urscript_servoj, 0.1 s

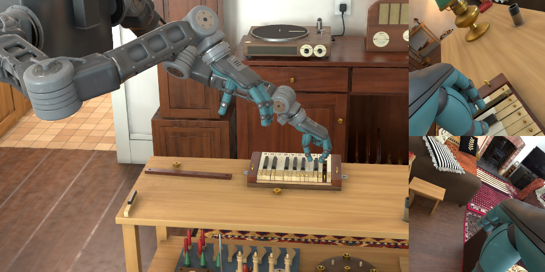R joints 82 31 -75 101 -129 87 -113, 587 -60 465, 0 0 -100, 100 0 0, 96, tips 15 -12 123, 21 106 124, 4 106 125, -13 107 122. L joints 3 42 -6 71 31 -37 18, 518 562 82, 2 3 -100, -94 -34 -3, 18, tips 15 -29 125, 24 -62 125, 6 -63 126, -10 -42 57. Torso joints 514. Base. Camera 1244 -1328 1019, -48 79 -39, 86 50 -4
servoj([1.4261, 0.5338, -1.3156, 1.7704, -2.2577, 1.5230, -1.9775]) # right
rq_move(0) # right
set_thumb([0.015, -0.012, 0.123]) # right
set_index([0.021, 0.106, 0.124]) # right
set_middle([0.004, 0.106, 0.125]) # right
set_ring([-0.013, 0.107, 0.122]) # right
servoj([0.0552, 0.7386, -0.1111, 1.2346, 0.5474, -0.6542, 0.3225]) # left
rq_move(206) # left
set_thumb([0.015, -0.029, 0.125]) # left
set_index([0.024, -0.062, 0.125]) # left
set_middle([0.006, -0.063, 0.126]) # left
set_ring([-0.010, -0.042, 0.057]) # left
set_torso([0.514])
set_base([0.000, 0.000, 0.0000])

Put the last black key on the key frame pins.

servoj([0.0325, 0.7639, -0.0898, 1.2990, 0.5541, -0.7004, 0.3419]) # left
rq_move(211) # left
set_thumb([0.015, -0.031, 0.125]) # left
set_middle([0.006, -0.062, 0.125]) # left
set_ring([-0.010, -0.041, 0.062]) # left
